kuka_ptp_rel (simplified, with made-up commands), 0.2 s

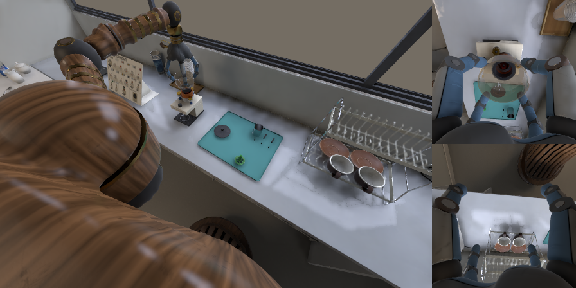R joints 102 97 -62 134 116 -104 -15, 364 -468 1303, 0 0 -100, 61 79 0, 195, tips 0 -110 179, 109 0 179, 0 109 179, -109 0 179. L joints 75 95 -87 80 94 -93 -125, 651 668 1175, 0 0 -100, 64 77 0, 106, tips 0 62 179, 63 0 179, 1 -63 179, -62 -1 178. Torso joints 414. Base. Camera 93 42 1647, 47 33 -82, 57 -82 0

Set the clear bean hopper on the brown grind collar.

L: PTP_REL {A1 0.09, A2 -0.30, A3 -0.12, A4 0.17, A5 -0.27, A6 0.18, A7 0.05}
L: GRIP(90.9)
